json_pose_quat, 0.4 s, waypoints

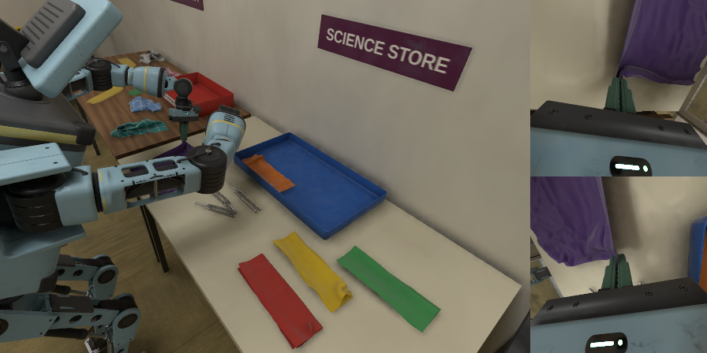R 567 -44 59, -23 21 -95, 97 -5 -25, 2. L 581 202 58, -25 -18 -95, -97 6 25, 2. Base. Camera 105 -842 714, 53 58 -62, 75 -66 2
{"right": {"position": [0.567, -0.044, 0.059], "rotation": [0.156, -0.725, -0.670, 0.015], "gripper": 0.002}, "left": {"position": [0.581, 0.202, 0.058], "rotation": [0.154, 0.686, -0.711, -0.025], "gripper": 0.002}, "base": [0.000, 0.000, 0.000]}

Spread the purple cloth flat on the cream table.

{"right": {"position": [0.592, -0.045, 0.039], "rotation": [0.127, -0.724, -0.677, 0.025], "gripper": 0.000}, "left": {"position": [0.606, 0.199, 0.038], "rotation": [0.121, 0.684, -0.719, -0.034], "gripper": 0.000}}
